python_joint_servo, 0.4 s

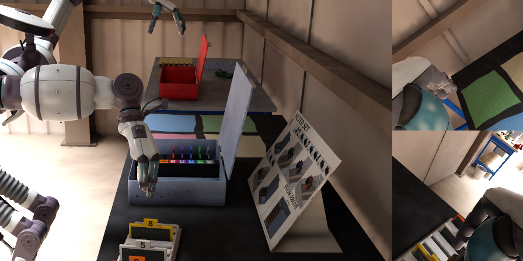R joints 17 106 19 95 -114 84 -92, 672 -743 1021, 4 -4 -100, 25 -97 5, 2, tips 22 42 154, 24 74 155, 8 54 93. L joints 21 130 40 103 111 -67 39, 686 307 1282, 0 0 -100, -100 0 0, 119, tips 21 13 152, 30 -130 154, 6 -130 154. Torso joints 306. Base. Camera 745 -1747 1535, 4 94 -34, 100 -3 3
right.servo_j([0.288, 1.852, 0.332, 1.651, -1.994, 1.472, -1.604])
right.gripper.move(0.002)
right.move_thumb(0.022, 0.042, 0.154)
right.move_index(0.024, 0.074, 0.155)
right.move_middle(0.008, 0.054, 0.093)
left.servo_j([0.362, 2.278, 0.691, 1.804, 1.933, -1.177, 0.678])
left.gripper.move(0.119)
left.move_thumb(0.021, 0.013, 0.152)
left.move_index(0.030, -0.130, 0.154)
left.move_middle(0.006, -0.130, 0.154)
torso.move(0.306)
base.move(0.000, 0.000, 0.000)

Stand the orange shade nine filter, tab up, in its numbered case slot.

right.servo_j([0.210, 1.890, 0.336, 1.447, -1.966, 1.473, -1.585])
right.move_thumb(0.021, 0.042, 0.154)
right.move_index(0.024, 0.075, 0.155)
